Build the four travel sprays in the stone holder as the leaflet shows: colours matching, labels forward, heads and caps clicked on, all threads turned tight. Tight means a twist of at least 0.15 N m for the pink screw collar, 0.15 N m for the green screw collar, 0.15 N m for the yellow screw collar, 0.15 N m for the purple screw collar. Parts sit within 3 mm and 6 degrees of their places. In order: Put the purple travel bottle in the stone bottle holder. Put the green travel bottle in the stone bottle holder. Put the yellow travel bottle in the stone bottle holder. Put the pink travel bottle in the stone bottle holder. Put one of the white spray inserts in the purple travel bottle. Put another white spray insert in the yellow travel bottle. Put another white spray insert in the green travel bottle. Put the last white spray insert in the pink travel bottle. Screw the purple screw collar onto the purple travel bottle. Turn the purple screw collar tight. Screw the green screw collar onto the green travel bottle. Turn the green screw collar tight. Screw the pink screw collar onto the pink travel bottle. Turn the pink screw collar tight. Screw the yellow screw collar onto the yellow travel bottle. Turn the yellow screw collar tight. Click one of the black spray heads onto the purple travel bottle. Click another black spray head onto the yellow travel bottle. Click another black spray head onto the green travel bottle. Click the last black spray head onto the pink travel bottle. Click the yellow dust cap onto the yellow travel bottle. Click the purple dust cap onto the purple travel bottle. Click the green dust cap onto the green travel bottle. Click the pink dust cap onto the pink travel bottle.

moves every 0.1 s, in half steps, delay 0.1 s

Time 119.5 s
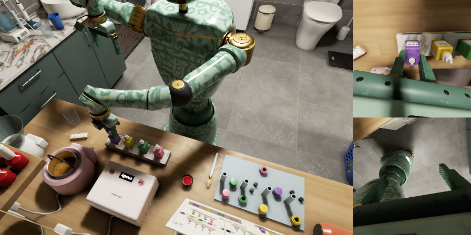C552 R421632448500600501416500554110e384597507 L428679368500600500577500437029e500622367

L502500499500616500500
L500500500499618498500
L500502500499618498500
L503502501499618498500
L503502501500618500500
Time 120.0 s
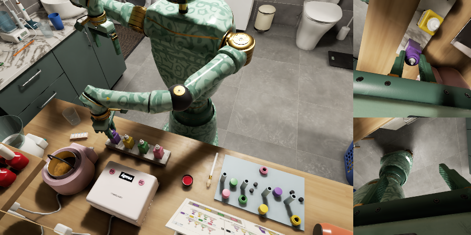C552 R421632448500600501416500554110e384597507 L428679368500600500481500402029e500627368

L502502499499618498500
L500502500499618498500
L500502500499618498500
L503502501500618500500
L502502499500618500500
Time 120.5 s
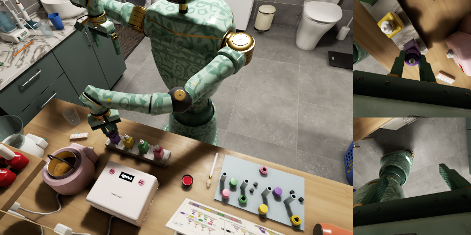C552 R421632448500600501416500554110e384597507 L428679368500600500401500484029e500632369

L502502499499618498500
L502502499499618498500
L502502499499618498500e498504505
L502502499499606498500
L503500501500580500500
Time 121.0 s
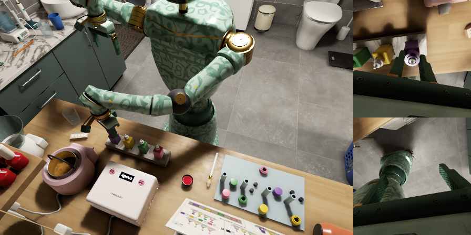C552 R421632448500600501416500554110e384597507 L428679368500600500440500580029e500635371

L503500501500550500500
hold
hold
L500500500499504498500
hold
